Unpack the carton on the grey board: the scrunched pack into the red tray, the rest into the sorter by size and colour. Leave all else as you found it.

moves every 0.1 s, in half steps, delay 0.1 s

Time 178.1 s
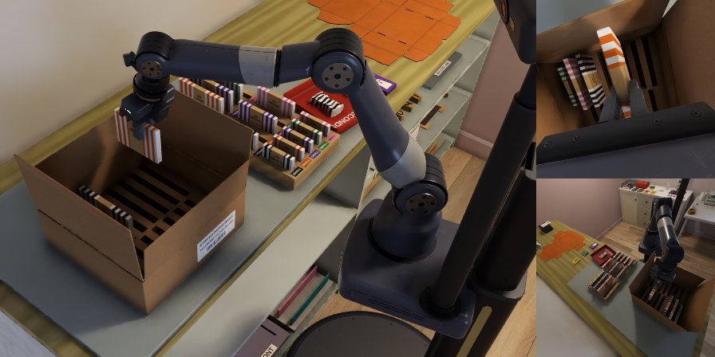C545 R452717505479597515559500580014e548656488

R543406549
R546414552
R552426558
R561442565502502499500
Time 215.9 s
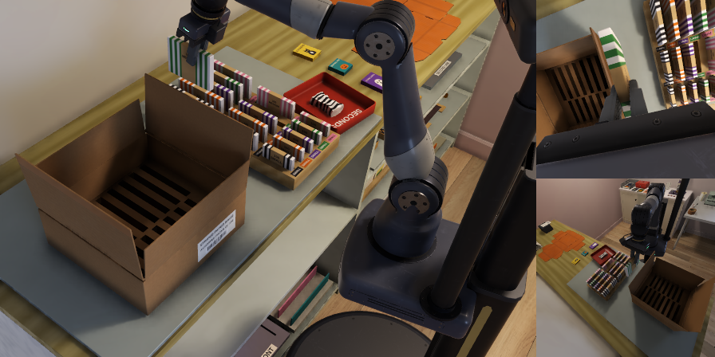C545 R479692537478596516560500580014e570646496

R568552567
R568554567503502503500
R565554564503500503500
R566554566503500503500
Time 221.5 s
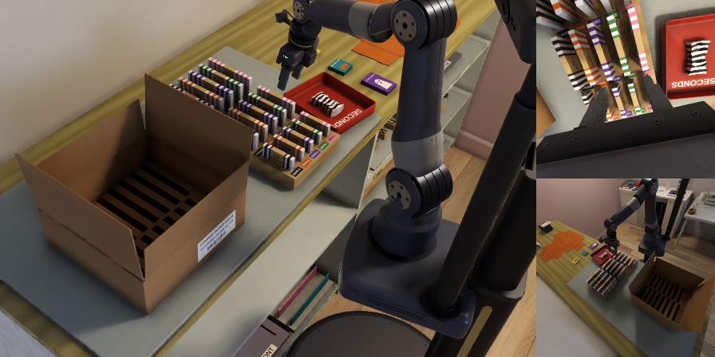C545 R535730574487599511560499580058e587643504

R554436460490500489540
R542450468492500490538
R526472482
R511488494497500497500
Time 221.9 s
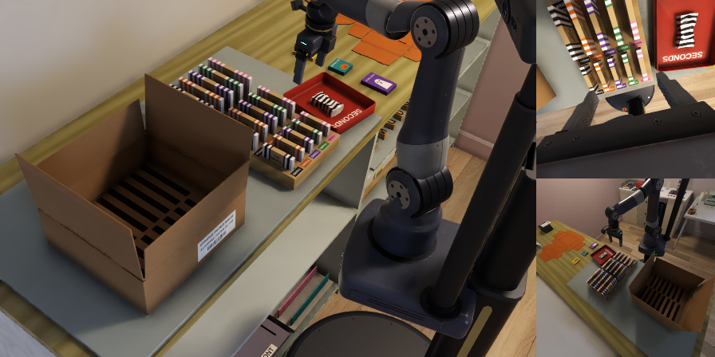C545 R545718566494600505559500580094e594640495

R502498499
hold
hold
hold
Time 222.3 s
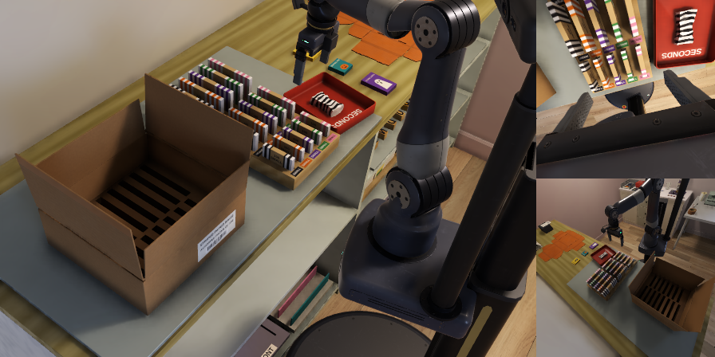C545 R546717566495600504559500580110e594640495

R502500499
hold
hold
hold
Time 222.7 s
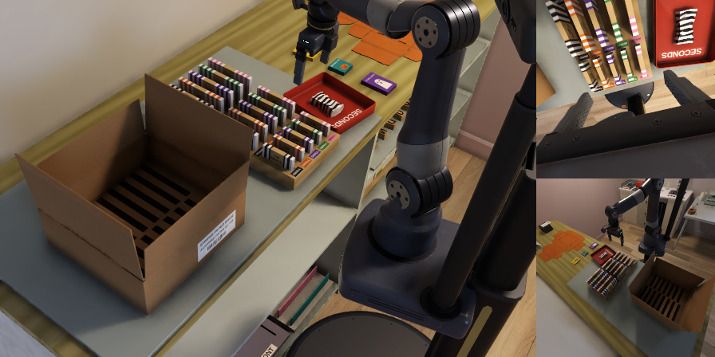C545 R546717565495600504559500580110e594640494

R500500500
hold
hold
hold
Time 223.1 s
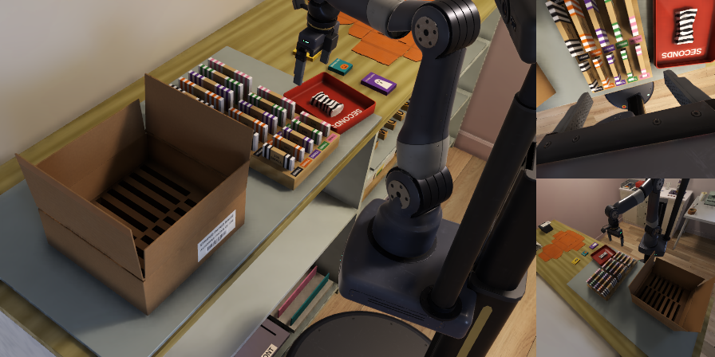C545 R546717565495600504559500580110e594640494

done
